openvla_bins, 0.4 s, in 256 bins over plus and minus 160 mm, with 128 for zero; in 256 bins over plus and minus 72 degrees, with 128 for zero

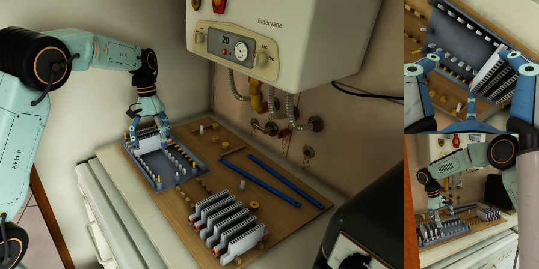R -153 15 907, 12 93 35, -54 -24 81, 111, tips 0 -62 146, 56 32 146, -55 32 146. Base. Camera 580, 1 -85 -53

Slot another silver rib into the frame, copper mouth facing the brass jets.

127 135 131 128 128 128 172 128 128 128 128 128 128 129 128 129 128 128 128
